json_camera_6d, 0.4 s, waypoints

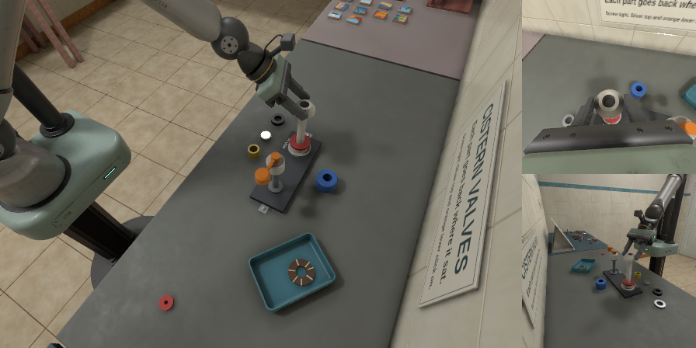R 100 -163 666, 73 47 50, -16 83 -54, 53. Camera 646, -4 -55 -83
{"arm": {"position": [0.100, -0.163, 0.666], "rotation": [0.667, -0.311, -0.677, -0.162, 0.827, -0.539], "gripper": 0.053}}

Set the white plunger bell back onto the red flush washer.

{"arm": {"position": [0.103, -0.133, 0.712], "rotation": [0.662, -0.305, -0.685, -0.172, 0.827, -0.535], "gripper": 0.043}}
